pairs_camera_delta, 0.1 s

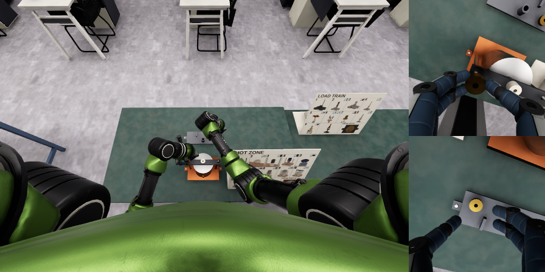R 69 -3 955, 0 42 91, -91 37 -17, 46, tips 0 -32 146, 12 31 147, -12 31 147. L -84 117 770, 0 40 91, 96 -27 12, 21, tips 0 19 145, 12 -18 147, -12 -19 146. Base. Head 0 66. Camera 968, 0 -41 -91

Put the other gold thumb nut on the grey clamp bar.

R: position x=+0 y=+7 z=+26 rotation rx=+0.4 ry=+0.8 rz=+1.8 grip=+1 thumb thumb_x=+0 thumb_y=+0 thumb_z=+0 index index_x=+0 index_y=+0 index_z=+0 middle middle_x=+0 middle_y=+0 middle_z=+0 | L: position x=+0 y=+0 z=+0 grip=-15 thumb thumb_x=+0 thumb_y=-13 thumb_z=-4 index index_x=+0 index_y=+12 index_z=-4 middle middle_x=+0 middle_y=+11 middle_z=-4 | base forward=+0 left=+0 turn_left=+0.0
